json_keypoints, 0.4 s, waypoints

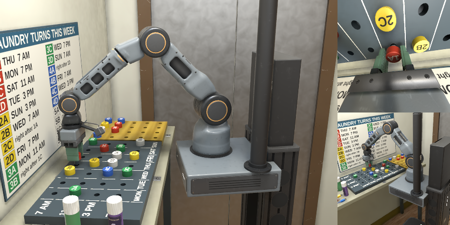R 547 50 60, 0 0 -100, 19 98 0, 32. Base. Camera 328 1158 540, -9 -95 -29, -99 10 -2
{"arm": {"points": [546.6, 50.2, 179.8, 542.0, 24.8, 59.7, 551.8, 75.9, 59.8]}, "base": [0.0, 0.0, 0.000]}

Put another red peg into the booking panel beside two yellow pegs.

{"arm": {"points": [547.0, 50.0, 160.5, 543.4, 29.5, 40.4, 551.3, 70.9, 40.5]}}
